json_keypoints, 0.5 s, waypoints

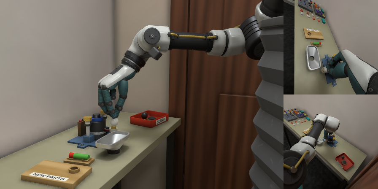R 420 -391 85, 0 0 -100, 92 40 0, 0, tips 15 43 124, 24 49 125, 6 50 124, -9 40 60, -21 40 54. Base. Camera 349 397 284, -1 -98 -18, -100 1 0
{"arm": {"points": [419.6, -390.8, 204.6, 410.6, -394.7, 84.6, 428.9, -386.7, 84.6], "thumb": [15.0, 42.6, 123.6], "index": [23.9, 49.5, 125.0], "middle": [6.3, 49.8, 124.3], "ring": [-9.4, 39.9, 60.0], "little": [-20.6, 39.8, 54.4]}, "base": [0.0, 0.0, 0.000]}

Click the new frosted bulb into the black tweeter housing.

{"arm": {"points": [421.1, -389.8, 197.3, 412.0, -393.8, 77.3, 430.3, -385.8, 77.3], "thumb": [16.2, 52.6, 120.4], "index": [22.2, 45.7, 123.8], "middle": [5.4, 45.7, 122.6], "ring": [-9.9, 41.2, 56.4], "little": [-20.8, 40.3, 51.7]}, "base": [0.0, -0.1, 0.000]}
